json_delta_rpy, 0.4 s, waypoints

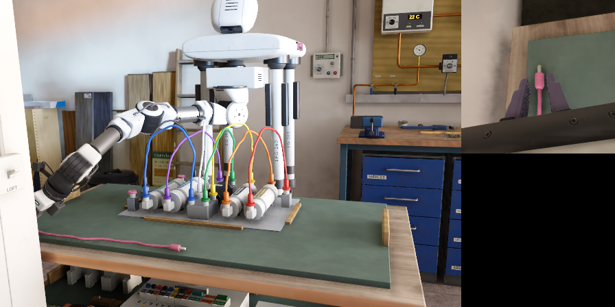R 920 -366 45, 10 -72 -69, -99 -14 0, 26. Base. Camera 1785 527 429, -93 -32 -18, -32 95 -2

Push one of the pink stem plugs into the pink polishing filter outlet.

{"arm": {"position": {"x": 1.7, "y": -7.4, "z": -13.3}, "rotation": {"roll": -0.1, "pitch": -0.2, "yaw": 0.3}}}
